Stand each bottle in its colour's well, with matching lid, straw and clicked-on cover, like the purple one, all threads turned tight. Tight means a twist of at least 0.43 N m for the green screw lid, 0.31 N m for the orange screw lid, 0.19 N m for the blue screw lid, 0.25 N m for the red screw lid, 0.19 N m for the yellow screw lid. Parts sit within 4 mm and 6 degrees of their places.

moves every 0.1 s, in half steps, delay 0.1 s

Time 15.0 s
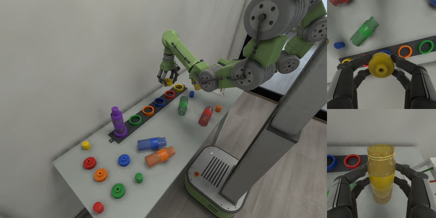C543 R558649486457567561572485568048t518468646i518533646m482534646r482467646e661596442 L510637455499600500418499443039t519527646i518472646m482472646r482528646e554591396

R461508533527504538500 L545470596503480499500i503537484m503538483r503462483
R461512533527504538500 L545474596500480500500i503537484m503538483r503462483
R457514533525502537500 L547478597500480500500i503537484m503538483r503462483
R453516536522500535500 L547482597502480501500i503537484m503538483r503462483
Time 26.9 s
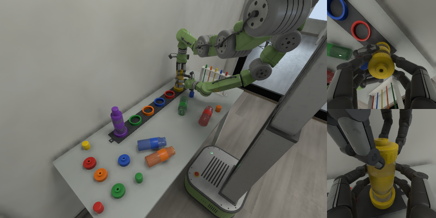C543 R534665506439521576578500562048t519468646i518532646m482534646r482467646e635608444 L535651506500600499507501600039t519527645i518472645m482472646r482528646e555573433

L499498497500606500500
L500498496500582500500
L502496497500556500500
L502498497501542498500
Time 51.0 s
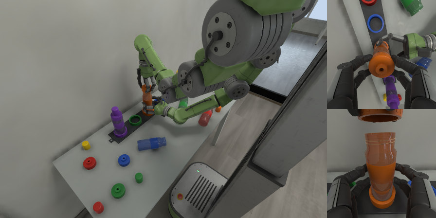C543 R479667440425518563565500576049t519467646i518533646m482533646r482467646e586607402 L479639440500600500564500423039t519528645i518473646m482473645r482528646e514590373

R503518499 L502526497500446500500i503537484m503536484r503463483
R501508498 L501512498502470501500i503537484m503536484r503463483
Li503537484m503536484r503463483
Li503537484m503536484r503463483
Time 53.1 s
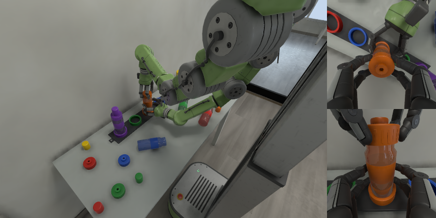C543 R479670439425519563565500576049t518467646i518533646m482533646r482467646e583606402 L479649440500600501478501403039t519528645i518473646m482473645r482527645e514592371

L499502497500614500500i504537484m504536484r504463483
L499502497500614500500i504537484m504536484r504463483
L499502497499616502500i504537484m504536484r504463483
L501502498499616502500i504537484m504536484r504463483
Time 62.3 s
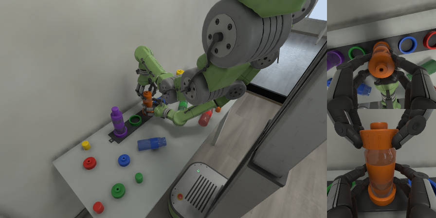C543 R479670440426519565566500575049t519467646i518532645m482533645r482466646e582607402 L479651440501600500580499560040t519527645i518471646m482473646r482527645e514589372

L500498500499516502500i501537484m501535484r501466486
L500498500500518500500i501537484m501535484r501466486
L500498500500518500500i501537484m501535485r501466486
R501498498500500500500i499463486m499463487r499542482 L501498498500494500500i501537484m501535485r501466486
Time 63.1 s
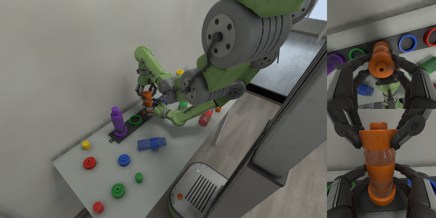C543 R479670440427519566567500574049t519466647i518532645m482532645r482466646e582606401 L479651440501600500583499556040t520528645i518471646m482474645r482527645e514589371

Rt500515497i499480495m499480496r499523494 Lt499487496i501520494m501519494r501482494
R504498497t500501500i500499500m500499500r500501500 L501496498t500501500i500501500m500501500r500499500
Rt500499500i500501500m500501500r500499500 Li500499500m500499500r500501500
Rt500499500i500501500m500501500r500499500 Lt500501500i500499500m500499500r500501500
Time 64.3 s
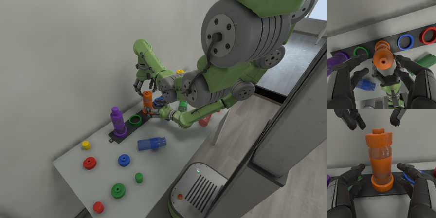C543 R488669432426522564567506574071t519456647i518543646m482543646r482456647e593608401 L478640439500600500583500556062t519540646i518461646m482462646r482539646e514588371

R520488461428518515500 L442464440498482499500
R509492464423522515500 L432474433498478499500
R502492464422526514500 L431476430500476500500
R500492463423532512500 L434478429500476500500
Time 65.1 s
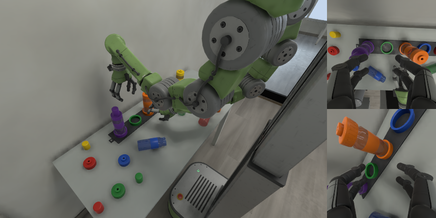C543 R492666416441569543576565498071t518456647i518544646m482544646r482456647e604606403 L452629411500600500561500579062t518539647i518461646m482461646r482539647e505586360

R497494464434552495500e477500496 L453488415498476499500e488486464
R497494464436554492500e457498495 L457490412498476499500e491484463
R499496465441556488500e450494495 L463492411500476500500e496488461
R499496465444560485500e467496498 L468492409499476502500e499488461
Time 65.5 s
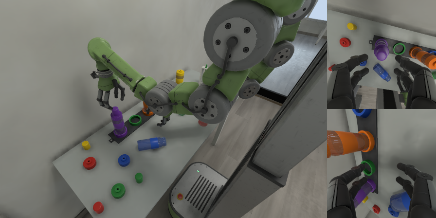C543 R492666408457587524566549442071t518456647i518544646m482544646r482456647e597605402 L442626393501600500546499589062t518539647i518461646m482461646r482539647e503584352

R501496466449562481500 L472494407497476501500
R499494465451562477500 L474496406497476501500
R497492452460556478500e462494499 L476496407500478500500e502492464
R499494431471542482500 L479498406500476500500
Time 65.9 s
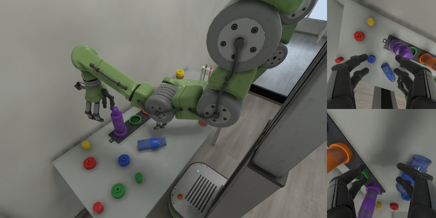C543 R492665399476597505535513407071t518456647i518544646m482544646r482456647e586604401 L435625374500600500530500595062t518539647i518461646m482461646r482539647e503583344

R500494413484524487500 L482498408498476499500
R500492404494510494500 L483498411497478501500
R502492414 L486498426499482502500
R503494437 L491498450499488502500
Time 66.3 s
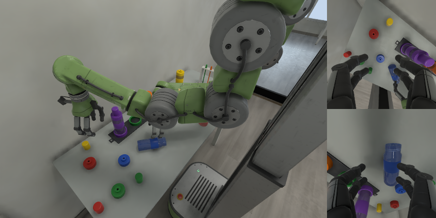C543 R492664381483599498520502402071t518456647i518544646m482544646r482456647e578603398 L430625354501600500514500599062t518539647i518461646m482461646r482539647e503582337

R504498468 L497498473498494499500
R503498490
hold
R502498501
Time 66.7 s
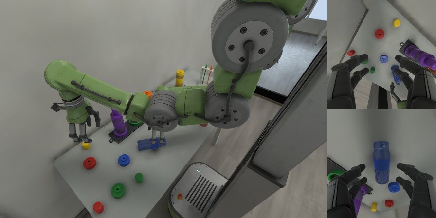C543 R492664375483599498520502402071t518456647i518544646m482544646r482456647e577602396 L429625349501600500510500599062t518539647i518461646m482461646r482539647e502582334

hold
R503508499
R503524499497498501500
R503546499
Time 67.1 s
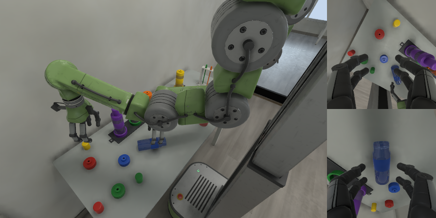C543 R492665375483599498520501402071t518456647i518544646m482544646r482456647e577602396 L429625349501600500510500599062t518539647i518461646m482461646r482539647e502582334

R502566501497500501500
R503570502
R502550501
R502528501499500502500
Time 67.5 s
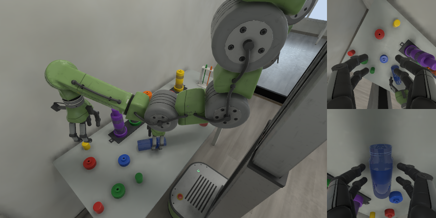C543 R492677375484599497521500402071t518456647i518544646m482544646r482456647e576603396 L429625349501600500510500599062t518539647i518461646m482461646r482539647e502582334

hold
hold
R504498500
hold
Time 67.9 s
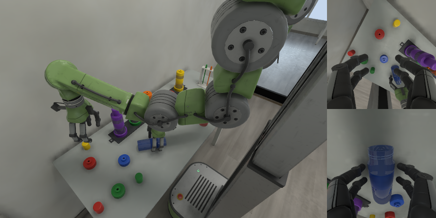C543 R492680375483598496521500402071t518456647i518544646m482544646r482456647e576603396 L429625349501600500510500599062t518539647i518461646m482461646r482539647e502582334

R503500499t500505500i500494500m500494500r500505500 L504504500500494500500
R500502500t500511500i500489500m500489500r500511500 L511512501499486502500
Rt500512500i500488500m500488500r500512500 L520528502499474502500
Rt500511499i500489500m500489500r500512499 L530546503500456500500
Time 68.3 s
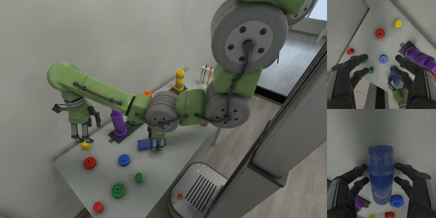C543 R491681375483598496521500402057t518464647i518536647m482536646r482463647e576603396 L430628350501600500503500600062t518539647i518461646m482461646r482539647e503583334

R504498500t500507498i500489498m500488498r500511498 L539562503500442500500
Rt500518495i500473492m500472492r500527492 L545570505499434502500
R503492499t500528490i500459483m500459483r500540484 L550574505499430502500
R502480501t500528490m500459484r500541484 L550576505499428502500
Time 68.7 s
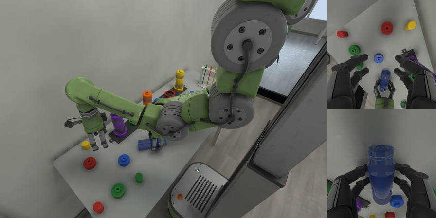C543 R492681375483598496521500402050t518467646i518533646m482534646r482466646e576603396 L438641350500600499462501592062t518539647i518461646m482461646r482539647e510592333

R498458503 L547576506500428500500
R493434508 L545576505502428501500
R475436520 L545574505501432503500
R455464539 L544568504499436502500
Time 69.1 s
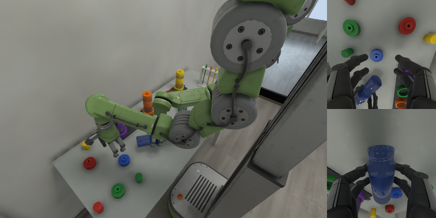C543 R490671376483598496521500402048t518468646i518533646m482533646r482467646e576603396 L448658351500600500421500561062t518539647i518461646m482461646r482539647e521600332

R447488546 L535554503500446500500
R457498536 L523538504500462500500
R477500521 L512520502500480500500
L507506499
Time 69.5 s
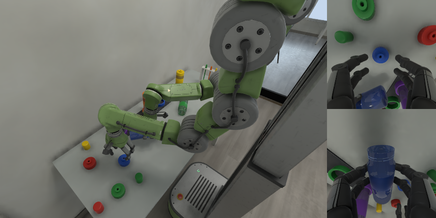C543 R481668384483599496521499402048t518468646i518533646m482533646r482467646e568600397 L454668352500600499405501531062t518539647i518461646m482461646r482539647e527604330

L505498498
hold
hold
hold
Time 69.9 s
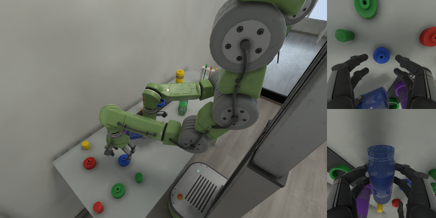C543 R480668384483598496521500402048t518468646i518533646m482533646r482467646e567600398 L454669352500600500405500530062t518539647i518461646m482461646r482539647e528604330

hold
L501500503
L501498503
hold
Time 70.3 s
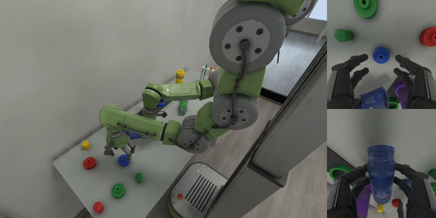C543 R480668384483598496521500402048t518468646i518533646m482533646r482467646e567600398 L454669352500600499405501530062t518539647i518461646m482461646r482539647e528604330

hold
hold
L503514499
L504532500
L504554500502500501500
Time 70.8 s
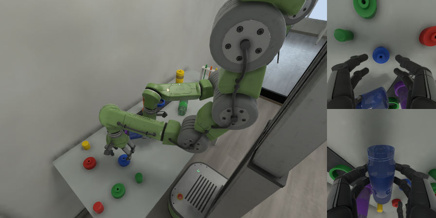C543 R480668384483598496521500402048t518468646i518533646m482533646r482467646e567600398 L454670352500600499405500530062t518539647i518461646m482461646r482539647e528604330

L504568500501500503500
L505558498
L504536500
L503516499
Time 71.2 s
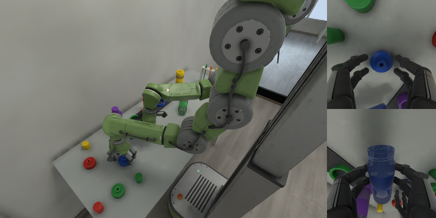C543 R480668384483598496521500402048t518468646i518533646m482533646r482467646e567600398 L454682352500600500405500530062t518539647i518461646m482461646r482539647e527605330

hold
hold
hold
L502498501
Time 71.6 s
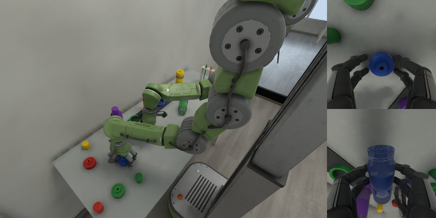C543 R480668384483598496521500402048t518468646i518533646m482533646r482467646e567600398 L454684352499600500405500530062t518539647i518461646m482461646r482539647e527606330

R502498501 Lt500497500i500503501m500503501r500497500
R504496505503494502500 L502500501t500492500i500508501m500508501r500492500
R509494512509488505500 L503502499t500488500i500512501m500512501r500488500
R517492523516480509500 Lt500489500i500512500m500512500r500488500
R523490533521472512500 Lt500492498i500511497m500511497r500489497
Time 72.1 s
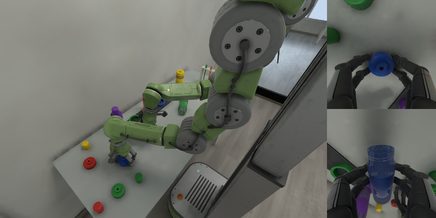C543 R481668385482598498525503403048t518468646i518533646m482533646r482467646e569600398 L454685352500600500405500530047t518531647i518468647m482468647r482532647e527606330

R528486541529464514500 Lt500483494i500525491m500524491r500477492
R529484546536460513500 L502496501t500473489i500538483m500537483r500463484
R532486550539458512500 L502482501t500472488i500539482m500539482r500462482
R532484550540458511500 L503462504m500538483r500462483
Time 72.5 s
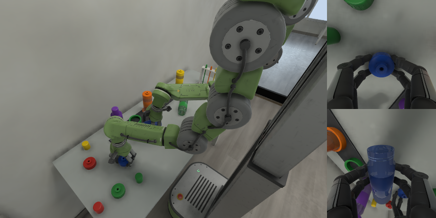C543 R485665394472595512546524415048t518468646i518533646m482533646r482467646e579603399 L454685352500600500405500530040t519528646i518472646m482472646r482528646e527606330

R532486550542460507500 L509436517500496500500
R530484549544462506500 L515418536500490500500
R532484550545462505500 L525424562500480500500
R532486550546464500500 L534438583501472498500
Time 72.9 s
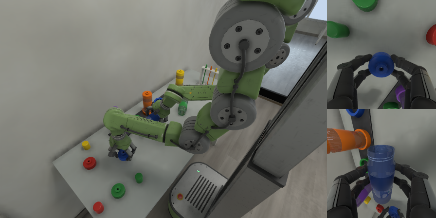C543 R490662403462588527564546439048t518468646i518533646m482533646r482467646e592605401 L455675354499600500404499528039t519527646i518472646m482472646r482527646e529605330

R532486550547466498500 L538444592501468498500
R529486550548466497500 L539446595501466498500
R529486550550468496500 L539446595501464498500
R529486550551470494500 L539446595501464498500
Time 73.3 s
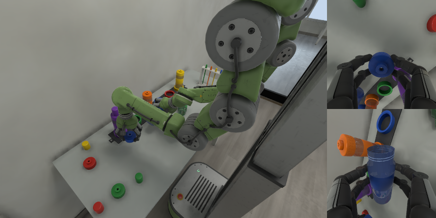C543 R497659416451575545577561481048t518468646i518533646m482533646r482467646e603606403 L463661374499600500400499505039t519527646i518472646m482472646r482527646e529603333

R527488550551472494500 L537444594501464498500
R524488552550474491500 L537444594500464500500
R522488556552478488500 L537446594500464500500
R517490555555480487500 L539446595501464498500
